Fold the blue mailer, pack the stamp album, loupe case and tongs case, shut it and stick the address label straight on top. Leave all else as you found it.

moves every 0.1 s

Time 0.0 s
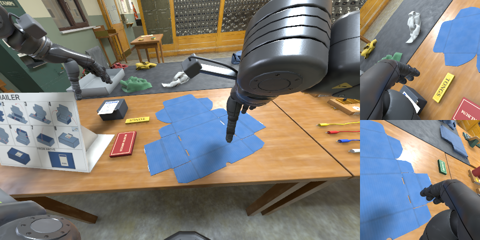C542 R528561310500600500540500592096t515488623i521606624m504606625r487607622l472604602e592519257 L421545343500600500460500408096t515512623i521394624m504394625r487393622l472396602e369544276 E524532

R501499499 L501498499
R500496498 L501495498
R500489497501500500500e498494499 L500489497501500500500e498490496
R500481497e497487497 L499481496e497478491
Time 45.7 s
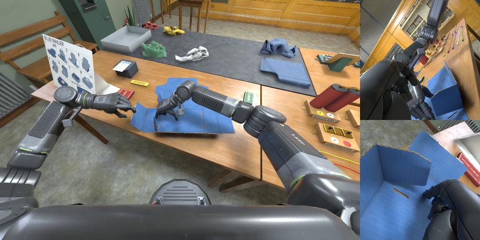C555 R477636345500600500400500509073t515487622i515605624m506544574r490540566l479539560e568587306 L443606329562578509422561512037t515489612i515418613m506456574r490460566l479461560e378598259 E500553

R501492499 Lt500506510i500494512
R501475499t503504501 Lt497512511i500488511
R503457499t499500501e506478508 L502498500t500516507i500484505
R507448498t497497500i500502499 L509498501500500502500t500515502i500486500
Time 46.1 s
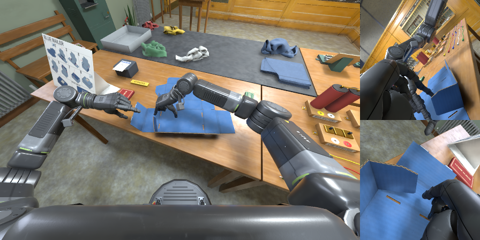C555 R478625345500600500400500510068t518490623i515603624m506544574r490540566l479539560e570583307 L444606329562578508422561511061t514504624i515400625m506456574r490460566l479461560e378598258 E500553

R513449496500501500500t497497500 L519498503499499506500t503511500i500491499e502496510
R525461494t498498500 L532497509498498511500t501506499e505494521
R538473491499502499500 L545496513497498515500
R551486488499502498500t499500500 L556495517497498518500t499500500
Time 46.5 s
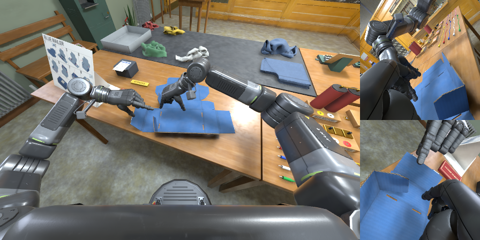C555 R489611342501600500401501512070t516487623i515601625m506544574r490540566l479539560e579576307 L457606333548587506413548508071t516513623i515396624m506456574r490460566l479461560e381596267 E500553

R559494486499502498500 L563494519497497520500
R562499485500502498500 L565494520497497521500
R563500484499503498500e550495470 L565495520497497522500
R563500484499503498500e548492467 L562498519497496521500
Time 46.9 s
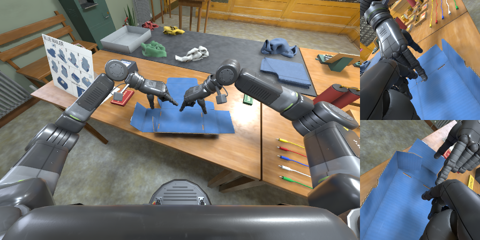C555 R514610336503600499401503516070t515488623i515601625m506544574r490540566l479539560e599575297 L482605341520598503402520503071t515512623i515396624m506456574r490460566l479461560e396591290 E500553

R562500484499503498500 L557504517497496519500
R559500481500502498500 L546517514497497515500
R554501476500502498500 L532530509499499511500
R546503466499501498500 L516545505500499506500
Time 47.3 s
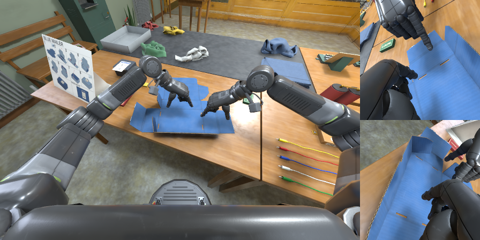C555 R537611328505600499402505519070t515488623i515601625m506544574r490540566l479539560e616572280 L498613347500600500400500499071t515512623i515396624m506456574r490460566l479461560e414586303 E500553

R537504459499501498500 L506552501
R529506455 L499552499
R522506456 L499544499
R515504465 L499532499
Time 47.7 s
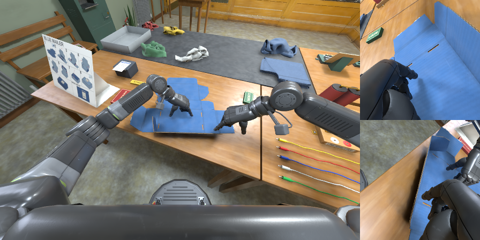C555 R549613311507600499402507520070t515488623i515601625m506544574r490540566l479539560e628567262 L498633347500600500400500499071t515512623i515396624m506456574r490460566l479461560e417595299 E500553

R509503476 L500522499
R503501489 L499512500
R500500496 L498508500
L498508499i500497499
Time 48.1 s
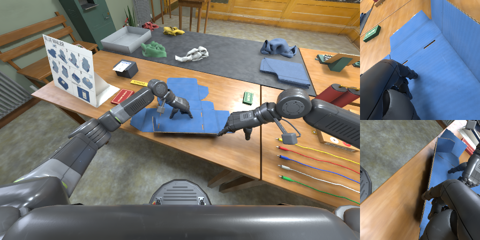C555 R551614307507600499402507520070t515488623i515601625m506544574r490540566l479539560e630564256 L499636348501600501400501499072t515513623i515396624m506456574r490460566l479461560e418597299 E500553

L498508500499500501500
Li501497499
Lt500498501
L498508499i501497499
Lt500497501
hold
R499500502 Li501496499
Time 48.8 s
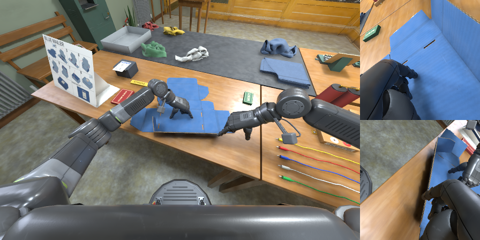C555 R551614307507600498402507520070t515488623i515601625m506544574r490540566l479539560e630564256 L499636348500600501400500499072t515513623i515395624m506456574r490460566l479461560e418597299 E500553

Lt500497501
hold
Li500497499
Li500497499
Lt500496501
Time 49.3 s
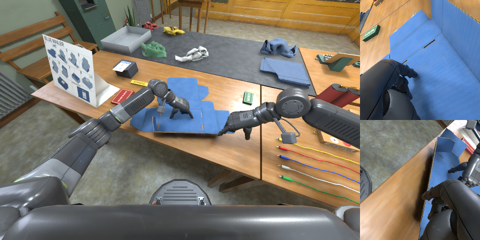C555 R551614307507600498402507520070t515488623i515601625m506544574r490540566l479539560e630564256 L499636348500600501400500499073t515513623i515394623m506456574r490460566l479461560e418597299 E500553

R500502502t500505501i500496500
R500508503t500511501i500496500
R500515504t500508501i500498500
R500522504t500506500 Li501499500
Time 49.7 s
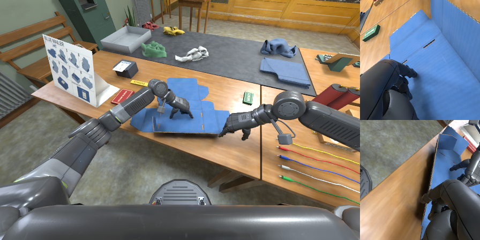C555 R551618308507600498402507520057t515497624i515593627m506544574r490540566l479539560e630565256 L499636348500600501400500499073t515513623i515393623m506456574r490460566l479461560e418597299 E500553

R500525503i500504498 Lt500495502
R500526501i500505498
R499522500t500509501i500499500r500501499l500500499
R499516501t499500500i500507498r500501500
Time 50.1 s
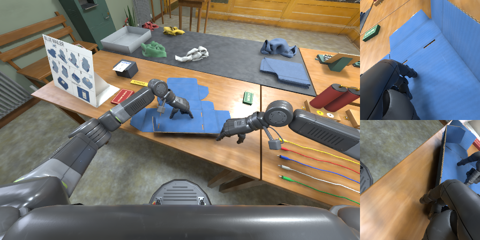C555 R551628308507600498402507519050t515503625i515591628m506544574r490540566l478539559e629569257 L499636348500600501400500499073t515513623i515394623m506456574r490460566l479461560e418597299 E500553

R501506506t500498500i500505498 Li500499500
R504495516e498497508
R504487524l501500501e497498512 Lt500494502
R501485528
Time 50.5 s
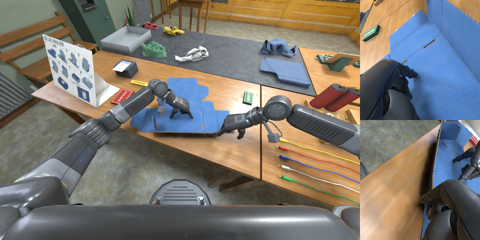C555 R553626315507600498402507520054t515499624i516593627m506544574r490541566l479539560e628569260 L499636348500600501400500499073t515513623i515394624m506456574r490460566l479461560e418597299 E500553

R495487528 Li501499500
R490489529t500505500
R482492529t501518500i500491501m500500498r500500498l500500498
R474496527t501531499i500476501m500500497r500500497l500500497
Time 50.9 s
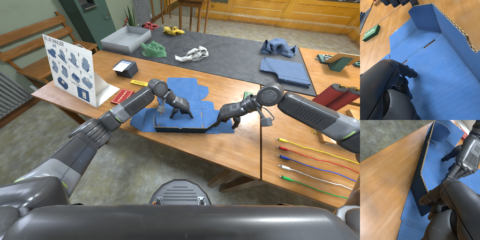C555 R548623326507600498402507519038t516511625i516584629m506544573r490541565l479539559e623572269 L499636348500600501400500499073t515513623i515394623m506456574r490460566l479461560e418597299 E500553

R468499523t501529498i501475499m500500497
R464504516t500513499i500490499m500500497r500500497l501500497
R464506507t500499500i500506499m500500497r500500497 Li501500500
R466508498t500492501i499514500m500500497r500500497l501501498 Lt499493502i500501500
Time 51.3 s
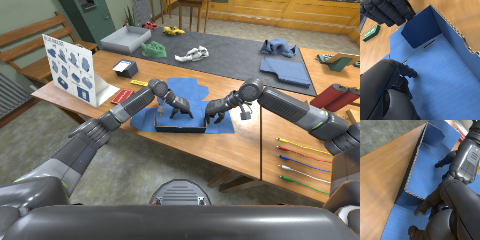C555 R534624332507600498402507519012t516528624i517566628m506544569r490541561l479539555e615577280 L499636348500600501400500499073t515513623i516394623m506456574r490460566l479461560e418597299 E500553

R471508492t500492501i500513500m500500497r500500497l500500498e489506511
R476508488t499473500i498528497m500500503r500500502l500500502e493504506
R482507486i499528496m500500506
R487508485i499525494m500500506
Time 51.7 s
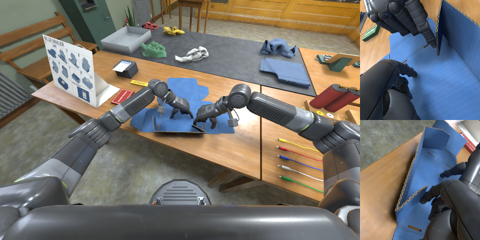C555 R525628327507600498402507520052t515503625i515596625m506544572r491540563l479539557e611579284 L499637348500600501400500499073t515513623i515393623m506456574r490460566l479461560e418597299 E500553

R492503489i500514495r500500502l500500502
R496492497r500500502 Li500503501
R499480506i500502500m500500501l500500502 Li500504501
R500470513i500498501r499500502l500500502 Li500506502
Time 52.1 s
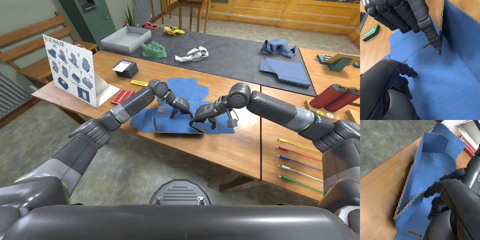C555 R524624327507600498402507520060t515500624i515605622m506544574r491541565l479539559e611579285 L499637348500600501400500499073t515513623i515393623m506456574r490460566l479461560e418597299 E500553

R503467522501499501500i500494502 Li500507502
R507469532502498503500i500491503r500500501 Li500509503
R513477541503497506500 Li501510503
R519489547504495509500i500495501 Li501511503
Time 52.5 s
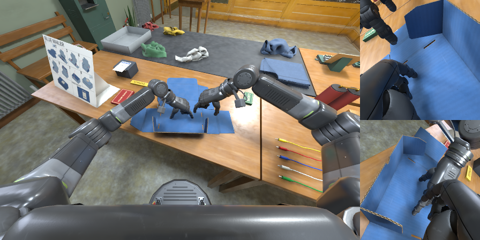C555 R528613340501600502401500516055t515500624i515596625m506544574r490540566l479539560e609575288 L499636348500600501400500499073t515513623i515395624m506456574r490460566l479461560e418597299 E500553

R524500550506493510500 Lt500492502i501512503
R526507552507492512500i500499500 Li501513503
R526509550508492512500 Li501513503
R524509545507493511500 Lt499490503
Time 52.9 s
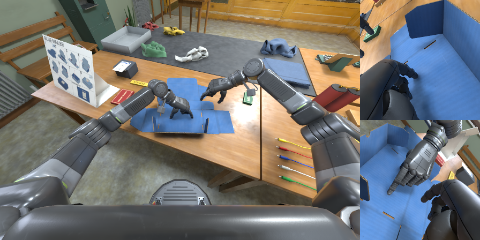C555 R537615361483598510402483505055t515499624i515595625m506544574r490540566l479539560e605579290 L499636348501600501400501499073t515514622i515396624m506456574r490460566l479461560e418597298 E500553

R519506536506495508500e485503512
R513505525504496505500 Lt499489503
R507502514503498503500
R503500506 Lt499489503
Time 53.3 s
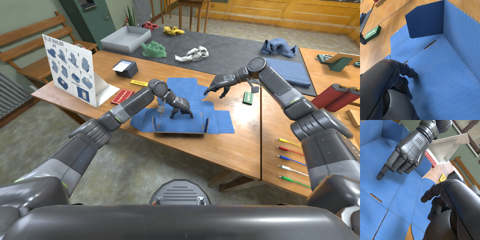C555 R542617370475596513403475499055t515499624i515594625m506544574r490540566l479539560e599580294 L499636347501600501400501499073t515514623i516396624m506456574r490460566l479461560e418597298 E500553

hold
Lt499489503
Lt499488503
hold
Li500513503
R499499499 Lt499488503
Lt499488503
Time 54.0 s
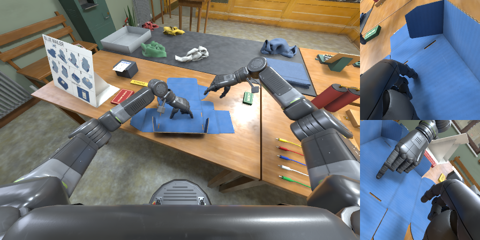C555 R542617370475596514403475499055t515499624i515594625m506544574r490540566l479539560e599580294 L499636348501600501400501499072t515513623i515396624m506456574r490460566l479461560e418597298 E500553

hold
Lt499487503
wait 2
R499501500t500502500i500497500
R499507500t500505499i500492495
R499515499t500510493i500488488 Lt499489503
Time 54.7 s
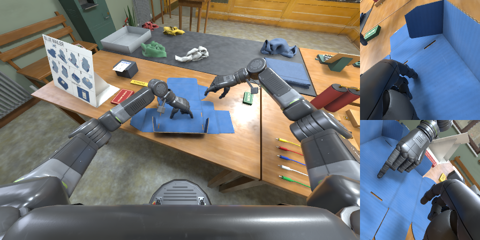C555 R542619370476596514403475499047t515503623i515587622m506544574r490540566l479539560e599580294 L499636348501600501400501499071t515512623i515396624m506456574r490460566l479461560e418597299 E500553

R499524499t500507493i500494492
R499529500t500503494i500497493 Lt499490502
R499527500t500503494i500500499 Lt499491502
R500521500t500504499i501496499m500500499r500500499l500500499
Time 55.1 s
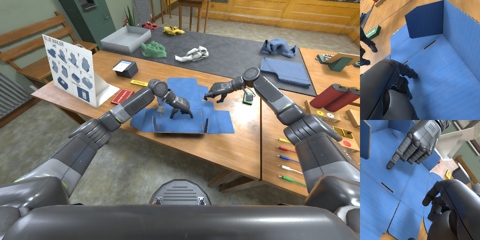C555 R542629370475596514403475499037t515511615i515582614m506544574r490540566l479539560e597585294 L499636348501600501400501499071t515513623i515397624m506456574r490460566l479461560e418597298 E500553

R500512500t500501497i500500499m500499500r500499500l501500500
Rt500502499i500498499r500500499l500500499 Lt500492502
Rt500506499i500495499m500500497r500500498l500500498 Lt500493501
Rt500500498i500501500m500501500r499500500l500500501 Li501512503
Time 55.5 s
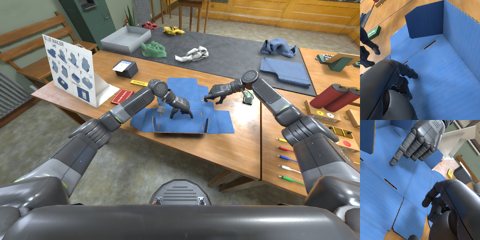C555 R542632370475596514403475499031t515515614i515578613m506543573r490540565l479539558e596586294 L499636348501600501400501499072t515513622i515397624m506456574r490460566l479461560e418597298 E500553

Rr500500501l500500501
Rm500500502 Lt499494501
Lt499495501
hold
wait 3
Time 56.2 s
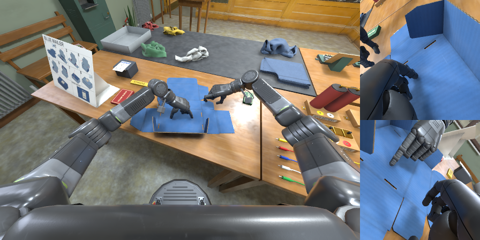C555 R542631370475596514403475499035t515512612i515581613m506544574r490540566l478539560e596586293 L499636348501600501400501499071t515512623i516397624m506456574r490460566l479461560e418597299 E500553

R499507500
R498515500
R498517499 Li500512503
R497512499
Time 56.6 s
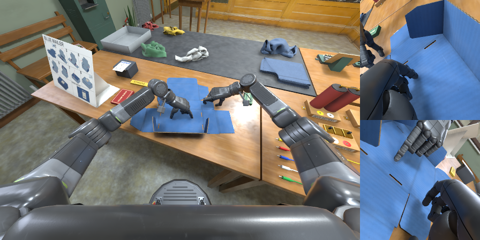C555 R542637370475596514403475500035t515512612i515581613m506544574r490540566l478539560e595588293 L499636348501600501400501499071t515512623i515397624m506456574r490460566l479461560e418597299 E500553

R495506500
R493503500
R492502500
R492502499
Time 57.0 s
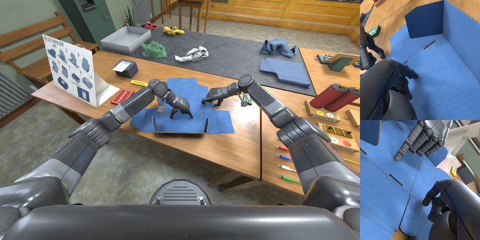C555 R540637370476596514403476500036t515512611i515581613m506544574r490540566l478539560e594589294 L499636348501600501400501499070t515512623i515397625m506456574r490460566l479461560e418597299 E500553

R493502500t500499501
R493501500t500500501e499498502
R494500499
R495498499
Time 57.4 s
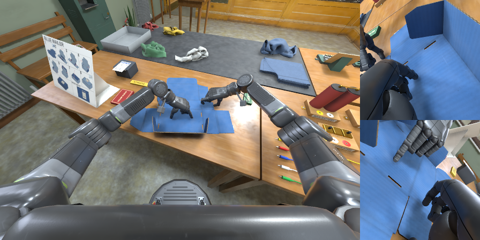C555 R539637370476596514403476500038t515510612i515581613m506544574r490540566l478539560e594588294 L499636348501600501400501499070t515512623i515398625m506456574r490460566l479461560e418597299 E500553

R495494499500499502500t500502500 Lt500496500
R495489499500499503500t500503500 Li501511502
R493485500500499501500
R490482500500500499500t500505499 Lt500495501
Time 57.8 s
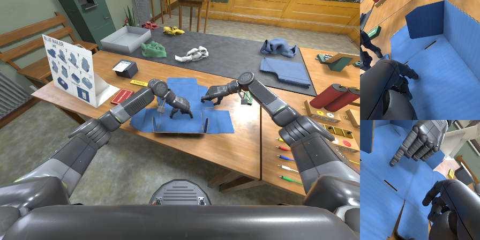C555 R538633370475596514403475499038t515509613i515581613m506544574r490540566l478539560e594587294 L499636348501600501400501499069t515512622i515399625m506456574r490460566l479461560e418597298 E500553

R486481500500501495500 Lt500495502
R484482499500501493500t500505498
R480483499500500493500t500505498 Li501509502
R476484500499500494500t500506498 Lt500496501
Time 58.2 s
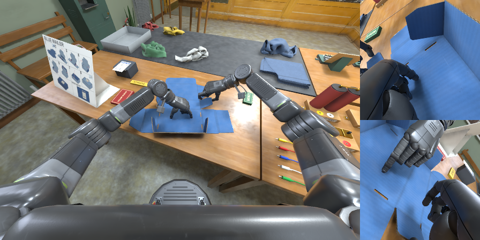C555 R534626371485598515401484501037t514511612i515581613m506544574r490540566l478539560e595583296 L499636348502600501400502499069t516512623i515401625m506456574r490460566l479461560e418597299 E500553

R472487500499500495500t501505498
R470491500499501497500
R472496500499502501500 Lt499496501
R473500500500504505500
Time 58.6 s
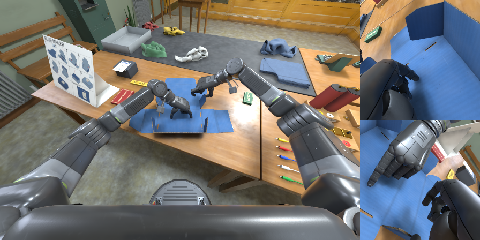C555 R524620372488598515401487503032t514515609i515581613m506544574r490540566l478539560e591580300 L499636348502600501400502498068t516512623i515401625m506456574r490460566l479461560e418597299 E500553

R476504501500505508500t502501502e497508499
R479507500500504510500t502499503
R481509501500504512500t502496504
R483511500501504514500t502493505 Lt499496500
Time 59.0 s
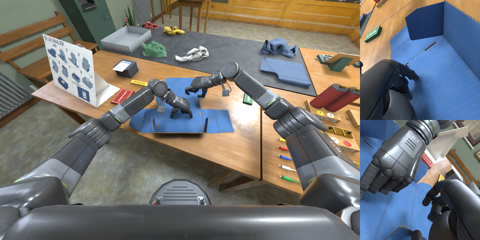C555 R515620372475596516404474509028t515520609i515582613m506544574r490540566l478539560e590583300 L499636348502600501400502498068t516511623i515401625m506456574r490460566l479461560e418597299 E500553

R486513500502504514500t502490505 Li502508502
R487510501503503514500t501493502
R488509500502502512500t500496500 Lt498496501
R490510500502501511500
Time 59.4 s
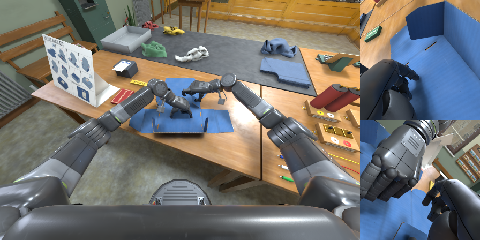C555 R510625372460589520410457512038t516510613i515582613m506544574r490540566l478539560e588592296 L499636348502600501400502498068t516511622i516401625m506456574r490460566l479461560e418597298 E500553

R491511500501501508500
R493512500501500504500 Lt498495501
R495511499501500502500t499501499 Lt498496501
R496508499501500502500 Lt497496500
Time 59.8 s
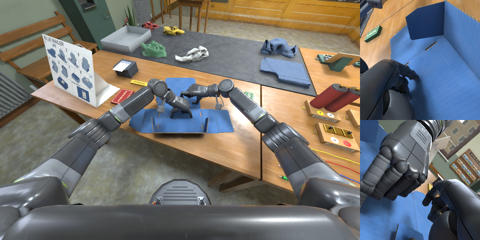C555 R507630372454586522413451511038t515510612i515582613m506544574r490540566l478539560e585597294 L499636348502600501400502498067t516511623i516401626m506456574r490460566l479461560e418597298 E500553

R498498500t499502499
R499486500
R501470500 Lt497496501
R504461497500499500500t500501500e514481505
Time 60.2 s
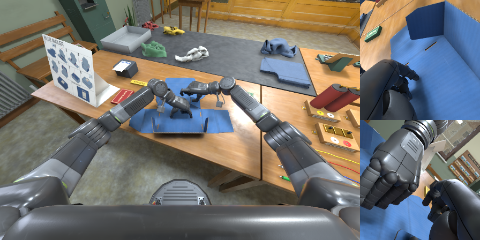C555 R507622372454586522414451511036t515511612i515582613m506544574r490540566l478539560e586596294 L499636348502600501400502498068t516511622i516401626m506456574r490460566l479461560e418597298 E500553

R511458491500498499500
R520464483499498497500 Lt497495501i500508501
R531476473499497496500 Lt497496501
R540486467499496495500 L498508498
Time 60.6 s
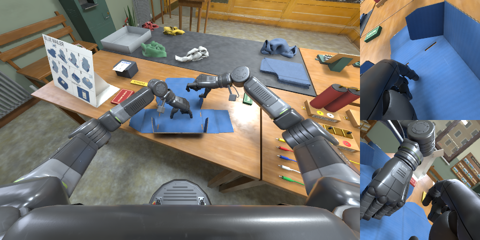C555 R517610364457588520411455508036t515512612i515582613m506544574r490540566l478539560e597588292 L499636348502600500400502498067t515511623i515401625m506456574r490460566l479461560e418597298 E500553

R546493462499495495500 L499500499t497497500i501508502
R548496460499495494500 L502491498
R548498459499495494500e538485464 L517484497e510491509
R547498458499495494500e535482463 L533482494500499501500t501502501i500498500e521491512
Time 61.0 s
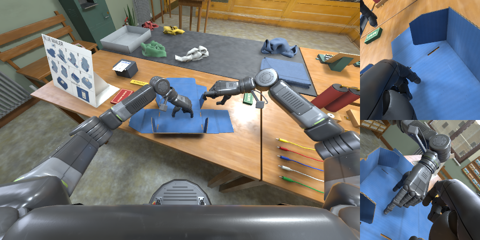C555 R536608347463591517408462503036t515512612i515582613m506544574r490540566l478539560e613584278 L503632346500600500400500498061t512508623i516408627m506456574r490460566l479461560e420595299 E500553

R547503458499495495500e532483461 L543489493500498500500t502504500i499489497e530495511
R545511460499495496500 L543500493500498500500t502503500i499488497e531500506
R540523465499497497500 L529511495i499491498
R535532469499498498500 L514518497500499500500i500496499
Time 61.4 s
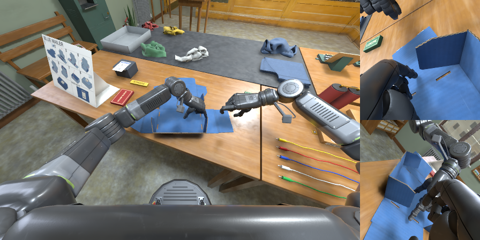C555 R554615332467593514406467499036t515512612i515582613m506544574r490540566l478539560e624577262 L518634345500600500400500496071t515512623i515395624m506456574r490460566l479461560e430595303 E500553

R527537475 L502519499
R519537481 L500513499
R511531489 L499509499
R506523495 L498509499
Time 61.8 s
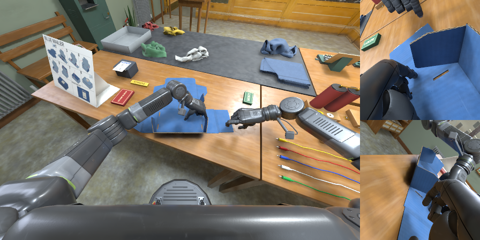C555 R561629326467593514406467498036t515512612i515582613m506544574r490540566l478539560e627577254 L519636345500600500400500496073t514514622i515395624m506456574r490460566l479461560e432596303 E500553

Lt501498501i500498500
R500504501
R499500501
hold
Lt501497501i500498500
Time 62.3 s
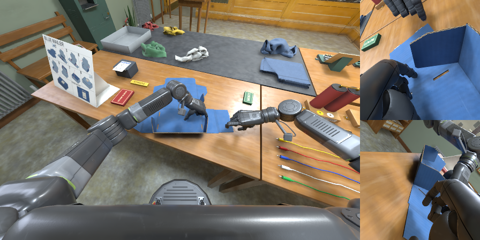C555 R562631326467593514406467498036t515512612i515582613m506544574r490540566l478539560e627578253 L519636345501600500400501496073t515513623i515395624m506456574r490460566l479461560e432596302 E500553

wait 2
Lt501497501
hold
Lt501496501
hold
R499503502
R497510504500498500500
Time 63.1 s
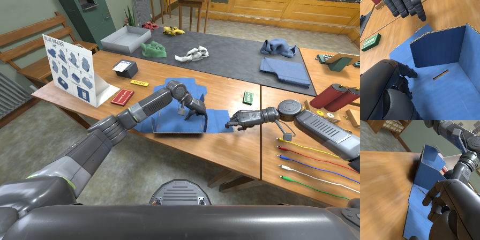C555 R562631326467594514406467498036t515512612i515582613m506544574r490540566l478539560e627579254 L519636345500600500400501496072t515512622i515394624m506456574r490460566l479461560e432596302 E500553

R496516504 Li501499499
R496515503500498500500 Lt502496501
R497511501 Lt502497501i501500500
R495505500 Lt501498500i500502501
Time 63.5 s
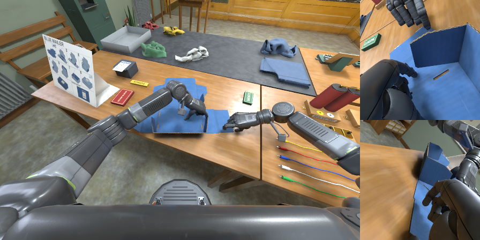C555 R560636327467593513406467496035t515513611i515582613m506544574r490540566l478539560e625583256 L519636345501600500400501496072t515512622i516394623m506456574r490460566l479461560e432597302 E500553

R493502500 Lt500501499i500504501
R491502500 Lt500504499i500505502
R492502500t501499501 Li501506502
R493501500 Li501508502
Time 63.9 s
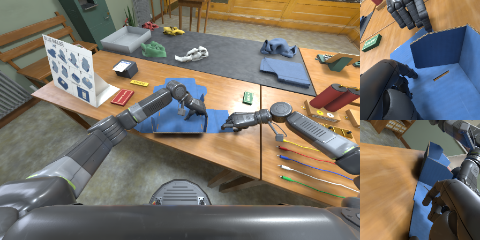C555 R558636327468594513405468496036t515512611i515582613m506544574r490540566l478539560e624583256 L519636345502600500400502496074t515515621i515396624m506456574r490460566l479461560e432597302 E500553

R493500500t501499501 Li501508502
R494499500500500502500 Lt501501499i501508502
R496496499500499505500e500499500 Li501509502
R498491499499498512500 Li501510503
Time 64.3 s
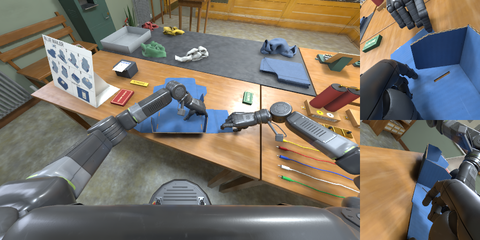C555 R557635327464592513407464495038t515510612i515582613m506544574r490540566l478539560e624583256 L519636345502600500400502496074t515516620i515398624m506456574r490460566l479461560e432597302 E500553

R499485500500498515500t500502500 Li501511503
R497482500500499512500t499503500 Li501511503
R493481500500499506500t499504499 L496509499500500503500
R489480500
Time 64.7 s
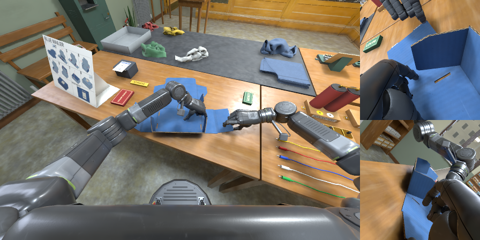C555 R556629327452587512412452494038t517510613i515582613m506544574r490540566l478539560e624584255 L519636345503600501400503496074t515517620i515400625m506456574r490460566l479461560e431597302 E500553

R484479501t498504499
R481480501500500502500t497505499
R478483501
R477486501t499502499
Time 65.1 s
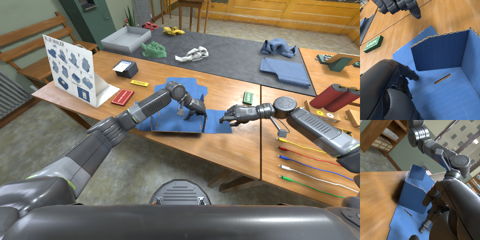C555 R550621327451586512413451494033t514514612i515582613m506544574r490540566l478539560e625583256 L519636345504600501400504496073t515517620i515401626m506456574r490460566l479461560e431597302 E500553

R477489501t500498500
R477492500t501498500 Li501507501
R478495500500500501500e497502508
R479498500
